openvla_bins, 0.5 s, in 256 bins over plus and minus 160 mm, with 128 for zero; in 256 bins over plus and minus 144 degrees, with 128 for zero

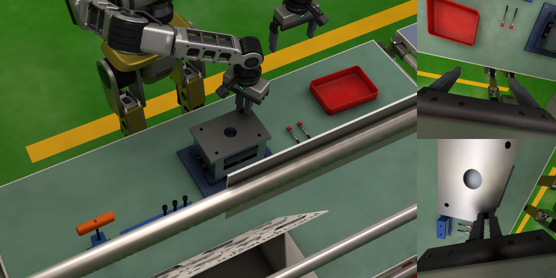R 91 -79 1702, -2 60 80, -83 -45 32, 12. L 226 -269 1768, -2 60 80, -88 36 -29, 110. Base. Camera 2374, 2 -60 -80

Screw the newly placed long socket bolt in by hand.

128 128 128 128 142 146 0 128 128 128 128 128 128 255 128 128 128
